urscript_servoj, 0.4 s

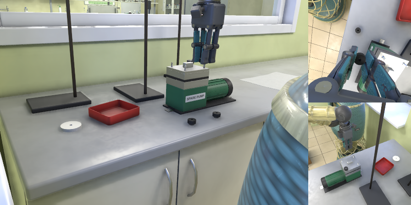R joints 146 54 59 113 -56 -93 -40, 593 -269 199, 1 0 -100, 100 3 1, 21. Torso joints 446. Camera 33 302 320, 77 -54 -32, -57 -82 2
servoj([2.5464, 0.9461, 1.0286, 1.9796, -0.9860, -1.6309, -0.7026])
rq_move(206)
set_torso([0.446])

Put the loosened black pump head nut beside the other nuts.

servoj([2.6183, 0.9590, 0.8720, 2.0900, -0.9996, -1.5105, 0.1189])
rq_move(254)
